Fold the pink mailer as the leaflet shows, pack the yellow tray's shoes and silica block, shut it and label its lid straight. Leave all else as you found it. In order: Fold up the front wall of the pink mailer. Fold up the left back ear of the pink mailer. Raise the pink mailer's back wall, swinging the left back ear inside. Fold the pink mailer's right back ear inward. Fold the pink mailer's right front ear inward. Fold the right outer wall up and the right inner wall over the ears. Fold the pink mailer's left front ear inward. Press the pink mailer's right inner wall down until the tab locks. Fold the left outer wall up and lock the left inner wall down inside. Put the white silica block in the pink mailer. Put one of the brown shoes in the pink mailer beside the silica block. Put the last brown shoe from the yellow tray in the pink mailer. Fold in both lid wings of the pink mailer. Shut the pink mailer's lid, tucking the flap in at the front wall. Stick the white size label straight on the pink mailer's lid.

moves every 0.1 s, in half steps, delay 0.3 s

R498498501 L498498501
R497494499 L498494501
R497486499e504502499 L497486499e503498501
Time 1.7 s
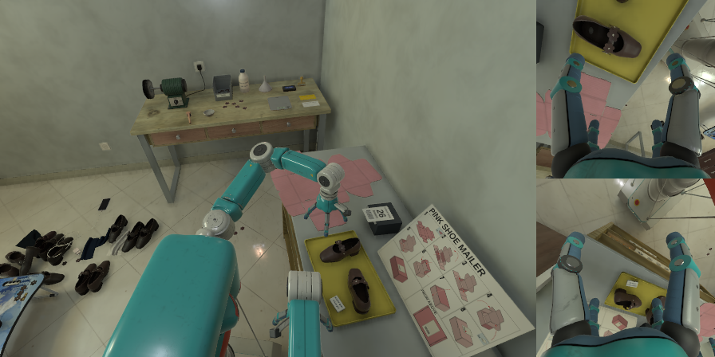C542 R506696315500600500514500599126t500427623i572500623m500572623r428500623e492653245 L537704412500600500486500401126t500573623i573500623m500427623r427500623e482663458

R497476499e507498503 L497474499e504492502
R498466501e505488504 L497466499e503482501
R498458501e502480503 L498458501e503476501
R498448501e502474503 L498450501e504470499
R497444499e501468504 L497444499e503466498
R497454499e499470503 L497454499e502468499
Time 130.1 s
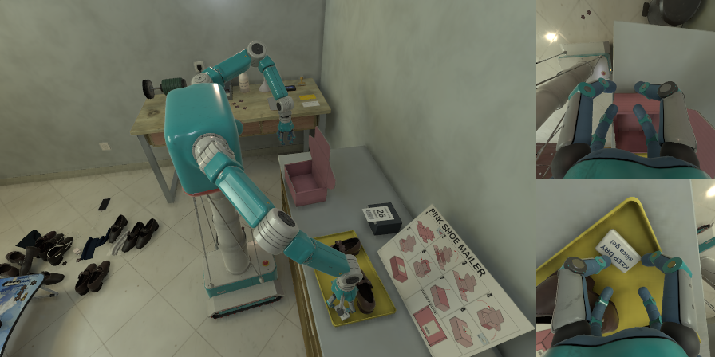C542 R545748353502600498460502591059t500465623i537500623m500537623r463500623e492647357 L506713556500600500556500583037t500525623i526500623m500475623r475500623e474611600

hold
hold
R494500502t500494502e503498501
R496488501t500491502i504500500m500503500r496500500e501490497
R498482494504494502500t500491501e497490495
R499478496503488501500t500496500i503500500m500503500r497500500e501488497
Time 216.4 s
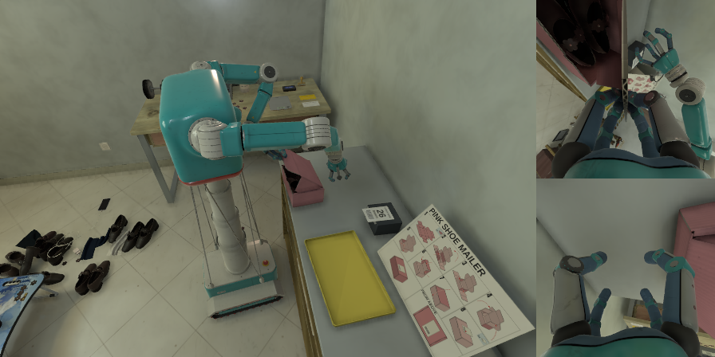C542 R567720494524593527428499569069t500459623i541500623m500541623r459500624e523627435 L502699503577548458561465571000t500507622i507500622m500493622r492500622e485631579

R477538544501482497500 Li460498454r539498457
R485520524501490497500 Li460498454r539498457
R493506507 Li460498454r539498457
R498498501 Li460498455r539498458
Li460498455r539498458
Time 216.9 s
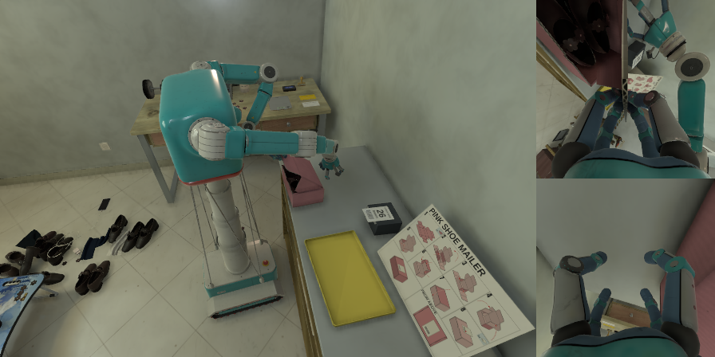C542 R562733511519593530413501550069t500459623i541500623m500541623r459500624e516643447 L502699503577548458561465571000t500507622i507500622m500493622r492500622e485631579

Li460498455r539498458
R489502498500498500500 Li460498454r539498457
R473508496 Li460498454r539498457
R465510494 L500498500501500494500i460498454r539497457
R465506494e508480494 L500498500503500486500i460498455r539497458
R475502495e507482500 L501500502503498476500i460498455m500539455r539497458e501522483
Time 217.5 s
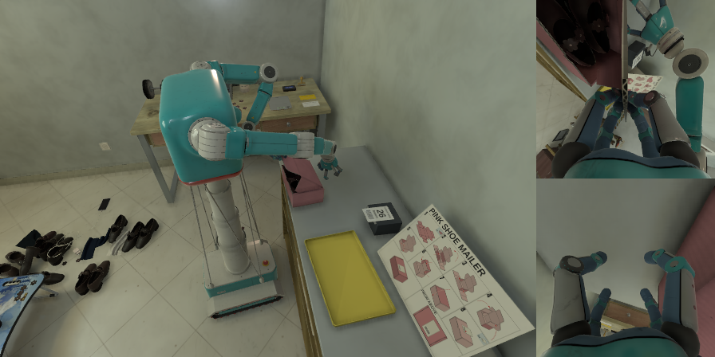C542 R560734512519593530413502549069t500459623i541500623m500541623r459500624e516643447 L502699503577548458561465571000t500507622i507500622m500493622r492500622e485631579

L502500503506498470500i460498455m500540454r539497458
R492500498m500503500 L508502504507498464500i460498455r539497458
Rm500504500 L511504505508498461500i460497455r539497458
L512506507508498461500i460497455m500539455r539497458e486550490
Rm500505500 L513508506508500461500i460497455r539497458e476560507
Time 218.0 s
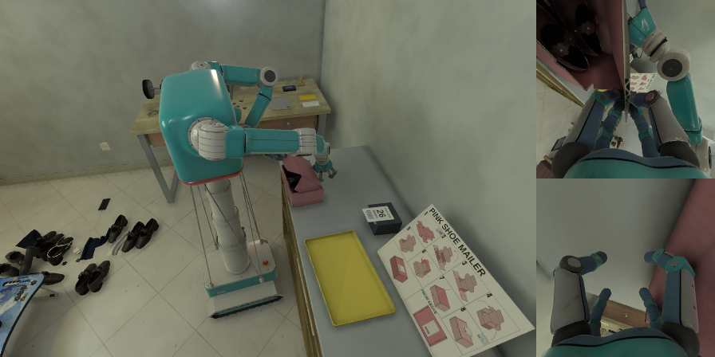C542 R555736511520593531413502549067t500459623i541500623m500539623r459500624e517640446 L502699503584535459554452570000t500507622i507500622m500493622r492500622e485637575

Rm500506500 L513510506508500461500i460497455m500539457r539497458e468566517
L513512506507498460500i460497455m500539456r539497458e463568517
Rm500507500 L513512506507498460500i460497455m500539455r539497458e459566515
L513514506508498461500i460497454m500539456r539497458e458562513
Rm500507500 L513516506508498461500i460497454m500539457r539497458e459558508
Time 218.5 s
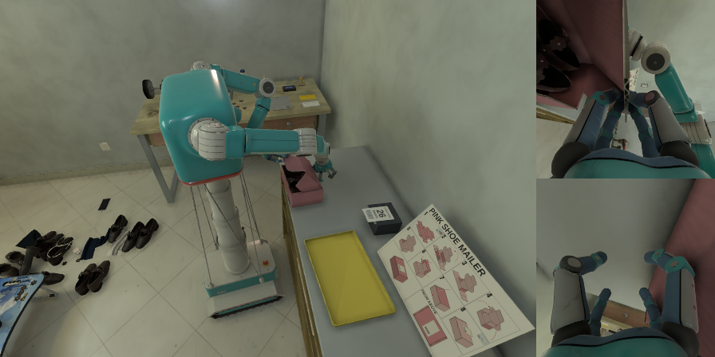C542 R555736511519593530413502549067t500459623i541500623m500539623r459500624e517640446 L505700504591507460534433566000t500507622i507500622m500493622r492500622e479652576

L513518506508498461500i460497454r539497458e468548492
Rm500506499 L515518504508500461500i460497454r539497458e470544487
L515518504506500462500i460497455m500540454r539497458e468544485
L515520504507498464500i460497454m500539457r539497458
L515518504507498464500i460497455r539497458
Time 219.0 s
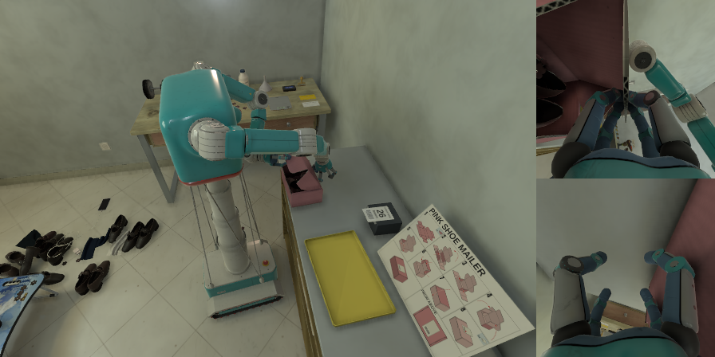C542 R555736511519593530413502549070t500459623i541500623m500542623r459500624e517640446 L508703505589477460507421561000t500507622i507500622m500493622r492500622e470665577

L515514504506500470500i460497455r539497458e477532472
Rm500504500 L512510504504500478500i460497455r539497458e476528482
L507506503502498489500i460497455r539497458
L503504501501498494500i460497455r539497458
Rm500503501 L501502502t500471473i460497455r539497458
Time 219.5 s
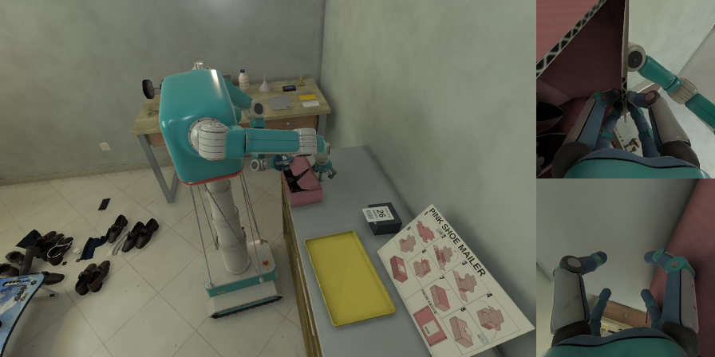C542 R555736511519593530413502549071t500459623i541500623m500543623r459500624e517640446 L511707505578453458482419557000t500507622i507500622m500493622r492500622e463674571

Li460497455r539496458
Rm500502501 L501500502499500503500i460497455r539496459
L498496501498500508500i460497455r539496459
Rm500501500 L493492500497500514500t500471474i460497455r539496459
L488488501496502522500i460497455r539496459
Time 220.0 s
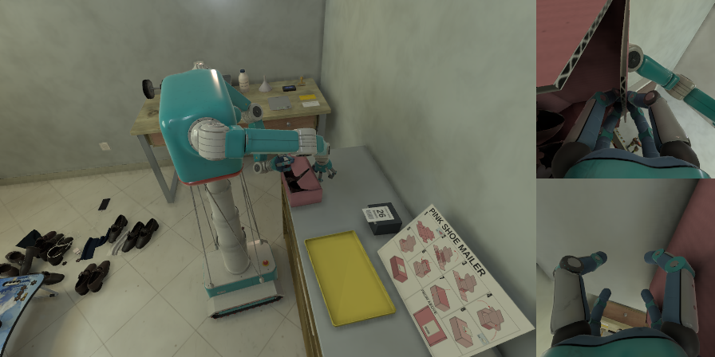C542 R555736511519593530413502549072t500459623i541500623m500544623r459500624e517640446 L512708505576450458478420556000t500506622i507500622m500493622r492500622e463675569

L484484501494502530500t500473477i462498459m500537462r537498463
Rm500500499 L483480499494502535500t500486491i479498485m500520486r520498486
L484478498494500538500t500501500i501500500m500499500r499500500
L490478499493500533500t500502500i502500500m500498500r498500500
L492482498494500530500t500502500i503500500m500497500r497500500
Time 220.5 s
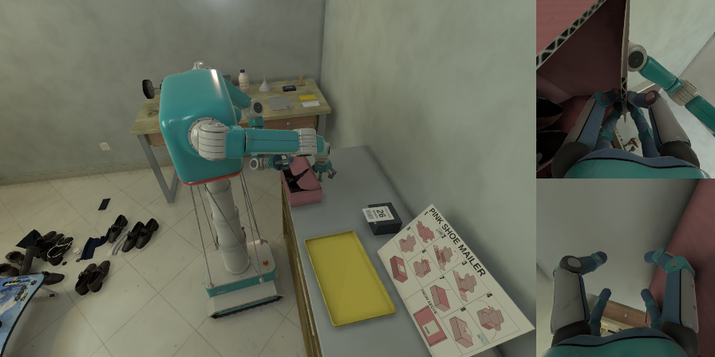C542 R554736511519593530413502549071t500459623i541500623m500543624r459500624e517640446 L509705505585467458497419559000t500507622i507500622m500493622r492500622e465670578

L493484500495500525500t500503499i503500499m500497499r497500499e509480518
L494488499496500519500t500510500i510500500m500489500r490500500
Rm500500501 L497490499497500514500t500522500i521500500m500478500r479500500
L497490499498500511500t500532499i526500500m500473500r472500500
L497490499498500511500t500525499i523500500m500478500r470500498
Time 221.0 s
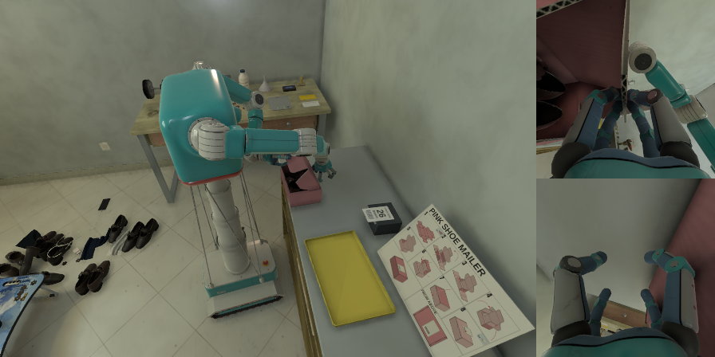C542 R554736511519593530413502549070t500459623i541500623m500542623r459500624e517640446 L508702505591487460517424563008t500511622i511500622m500489622r489500622e466665585

Rm500499500 L496488498497500514500t500512500i514500500r478500498
L491490497497500514500t500501501m500494500r493500500
L482492498497500517500r502500501
L474492498497500517500
L472490494497502517500r504500501
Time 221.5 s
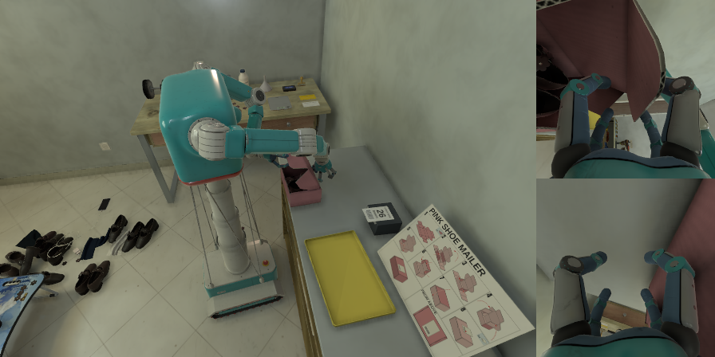C542 R554736511519593530413502549070t500459623i541500623m500542624r459500624e517640446 L507700505592498460526428565066t500542622i538500623m500462623r456500621e467662587

L475492495498502518500
L477492498496502519500
L476490499495502525500e505484511
L473488499494502530500e509478513
L476484497494502535500
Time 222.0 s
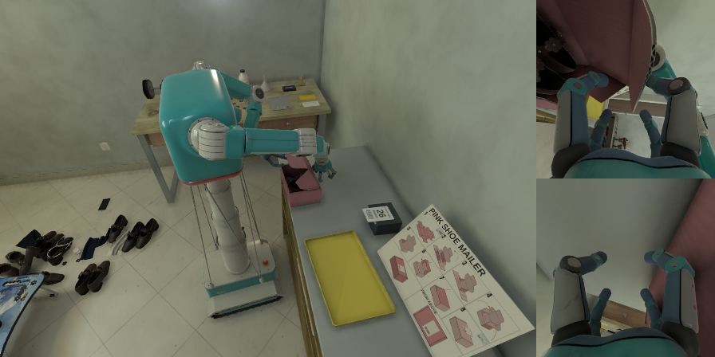C542 R554736511519593530413502549070t500459623i541500623m500542623r459500624e517640446 L501699504591512459538435566065t500540623i539500623m500461623r460500623e466661590

L482480498494500535500
L492470496499492534500
L501464494503486534500
L506460491505484533500
L510460493507484532500
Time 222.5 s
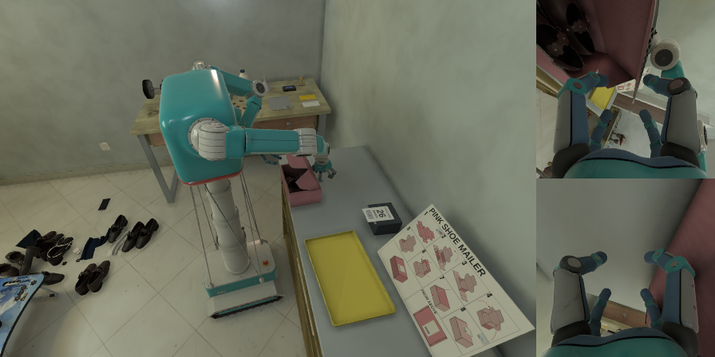C542 R554736511519593530413502549070t500459623i541500623m500542623r459500624e517640446 L495696504583536458555453569065t500540623i539500623m500461623r460500623e469655593

L513460494508484533500
L514466496508482533500
L521474496511482531500
L528482496514484529500
L539490498517484529500
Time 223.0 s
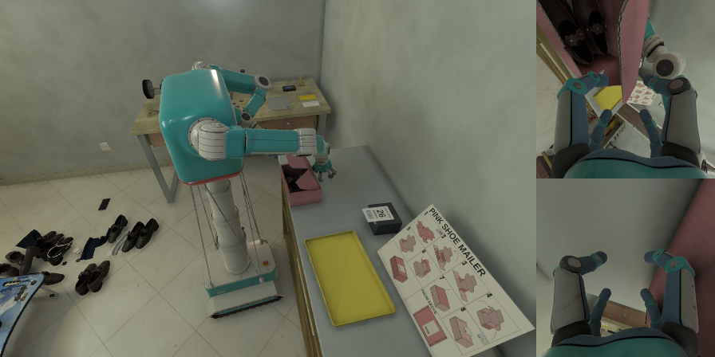C542 R554736511519593530413502549070t500459623i541500623m500542623r459500624e517640446 L499686503572564474556468576065t500540623i539500623m500461623r461500623e477647587

L546498501519482528500
L548502500520482527500
L546504501519484526500
L539504501516488521500
L529502500511490517500
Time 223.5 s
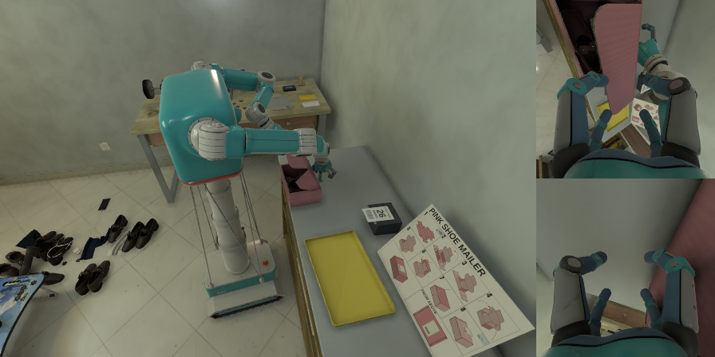C542 R554736511519593530413502549070t500459623i541500623m500542623r459500624e517640446 L508685503557582494553470579065t500540623i539500623m500461623r461500623e484639577

L516500499507494510500
hold
hold
hold
R492496498500504500500 L508512504499502503500
